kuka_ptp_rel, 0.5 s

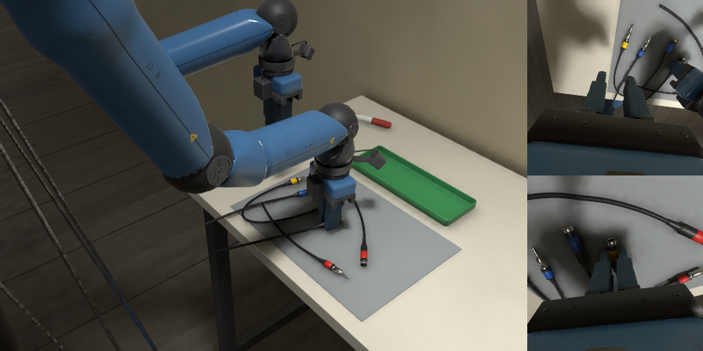R joints -13 19 62 0 -80 -157, 529 -112 866, 0 0 -100, -16 -99 0, 12. L joints -20 19 87 0 -106 -157, 520 55 1005, 0 0 -100, 6 -100 0, 28. Torso joints 845. Base. Camera 0 -711 1570, 43 68 -60, 84 -55 -2

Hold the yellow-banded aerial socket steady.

R: PTP_REL {A1 0.00, A2 -1.40, A3 7.50, A4 0.00, A5 -6.07, A6 0.49}
R: GRIP(0.0)
L: PTP_REL {A1 0.01, A2 0.07, A3 -0.03, A4 0.01, A5 -0.07, A6 -0.88}
